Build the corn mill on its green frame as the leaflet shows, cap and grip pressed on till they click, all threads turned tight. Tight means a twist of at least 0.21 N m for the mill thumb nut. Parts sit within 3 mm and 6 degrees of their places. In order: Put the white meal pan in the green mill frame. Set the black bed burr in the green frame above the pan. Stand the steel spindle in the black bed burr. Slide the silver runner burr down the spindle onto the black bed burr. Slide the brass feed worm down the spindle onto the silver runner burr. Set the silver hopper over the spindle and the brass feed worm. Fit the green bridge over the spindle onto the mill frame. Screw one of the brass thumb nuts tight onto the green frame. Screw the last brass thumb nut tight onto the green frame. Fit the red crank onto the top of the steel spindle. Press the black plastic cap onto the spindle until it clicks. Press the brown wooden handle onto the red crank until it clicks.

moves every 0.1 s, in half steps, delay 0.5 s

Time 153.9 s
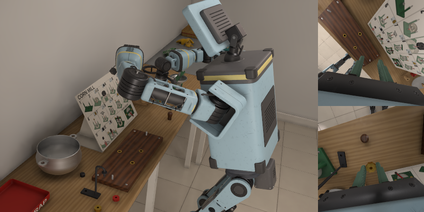C527 R526727700499600500462499408029e593663737 L485686620499600501463499593040e493633543

R526476534500506500500
R541464552500510500500
R551458562500512500500
R555452570500514500500
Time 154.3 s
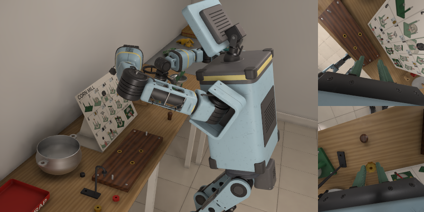C527 R526727700499600500462500407029e592663737 L484686620499600501463499593040e493633543

R557450573500516498500
R555450574500518498500e576474519
R555450574500520500500e573474514
R554454576500520500500
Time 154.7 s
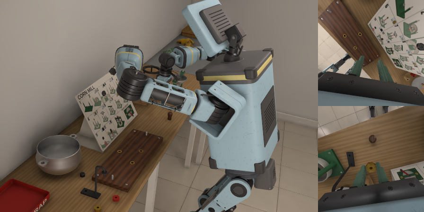C527 R532722708499600500457500410029e600661741 L484686620499600501463499593040e493633543

R552458580500520498500
R545464588500520498500
R538472593500520500500
R529482599500520500500
